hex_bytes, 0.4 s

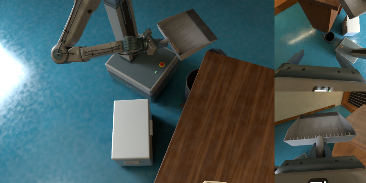R 3 1062 794, 77 52 37, 43 -1 -90, 22. L 384 829 1284, 12 90 -42, -99 15 6, 110. Camera 2113, -11 89 44, 99 13 0

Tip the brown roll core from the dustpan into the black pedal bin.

7D46828658CF7FD77CFFF800800800800800800000
